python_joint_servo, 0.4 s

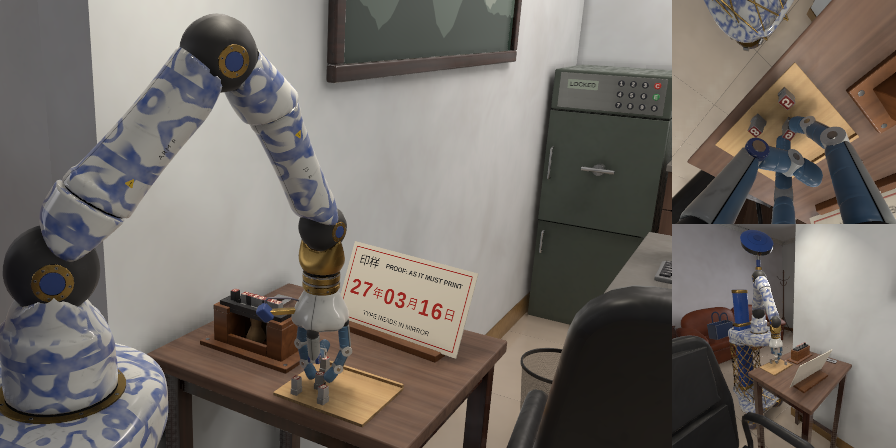R joints 43 33 15 119 -16 29 -26, 405 -203 40, 1 0 -100, 99 16 1, 24, tips 0 29 102, 14 7 149, -14 7 149. Torso joints 532. Base. Camera -551 -672 608, 87 41 -28, 43 -90 3
arm.servo_j([0.759, 0.579, 0.264, 2.076, -0.286, 0.514, -0.446])
arm.gripper.move(0.024)
arm.move_thumb(0.000, 0.029, 0.102)
arm.move_index(0.014, 0.007, 0.149)
arm.move_middle(-0.014, 0.007, 0.149)
torso.move(0.532)
base.move(0.000, 0.000, 0.000)

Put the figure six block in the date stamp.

arm.servo_j([0.738, 0.352, 0.275, 2.223, -0.136, 0.424, -0.245])
arm.gripper.move(0.009)
arm.move_index(0.009, 0.007, 0.148)
arm.move_middle(-0.009, 0.007, 0.148)
